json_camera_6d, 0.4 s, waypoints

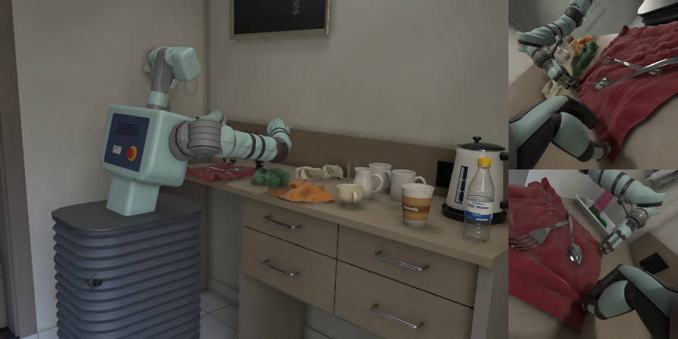R 24 -5 2053, -4 97 22, -59 -20 78, 0, tips 14 35 104, 18 41 105, 4 36 104. L -117 -39 2182, -2 98 20, -71 -15 68, 33, tips 13 -16 105, 17 -62 105, 3 -62 106. Base. Camera 1259, 2 -98 -20
{"right": {"position": [0.024, -0.005, 2.053], "rotation": [-0.808, 0.102, -0.581, -0.589, -0.198, 0.784], "gripper": 0.000, "thumb": [0.014, 0.035, 0.104], "index": [0.018, 0.041, 0.105], "middle": [0.004, 0.036, 0.104]}, "left": {"position": [-0.117, -0.039, 2.182], "rotation": [-0.700, 0.126, -0.703, -0.714, -0.152, 0.684], "gripper": 0.033, "thumb": [0.013, -0.016, 0.105], "index": [0.017, -0.062, 0.105], "middle": [0.003, -0.062, 0.106]}, "base": [0.000, 0.000, 0.000]}

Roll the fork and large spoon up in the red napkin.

{"right": {"position": [0.024, -0.005, 2.053], "rotation": [-0.816, 0.098, -0.570, -0.577, -0.198, 0.792], "gripper": 0.000, "thumb": [0.016, 0.059, 0.091], "index": [0.016, 0.023, 0.096], "middle": [0.004, 0.029, 0.100]}, "left": {"position": [-0.117, -0.024, 2.184], "rotation": [-0.692, 0.132, -0.710, -0.722, -0.154, 0.675], "gripper": 0.033, "thumb": [0.013, -0.017, 0.104], "index": [0.017, -0.062, 0.106], "middle": [0.003, -0.062, 0.106]}, "base": [0.000, 0.000, 0.000]}
